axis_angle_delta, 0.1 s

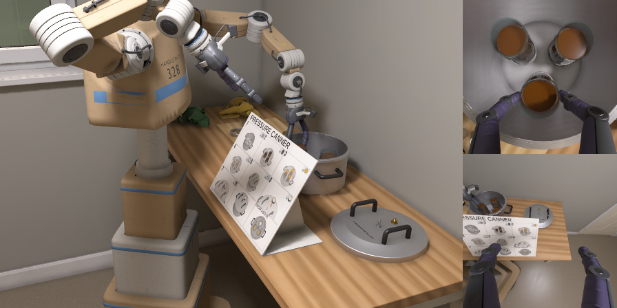R 345 -339 466, 62 26 -74, 47 -88 8, 126, tips 0 -74 146, 0 74 147. L 479 205 114, 15 -9 -98, -52 -85 -1, 56, tips 0 37 146, 0 -36 147. Base. Camera 478 -1450 801, -13 91 -40, 99 15 1

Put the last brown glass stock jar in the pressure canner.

right position: 0.0 0.0 0.0; rotation: -0.63 -0.78 0.03 0.1
left position: 0.0 0.0 -0.4; gripper: 4.1; thumb: 0.0 -2.4 -0.6; index: 0.0 3.3 -1.0
base: 0.0 0.0 0.0
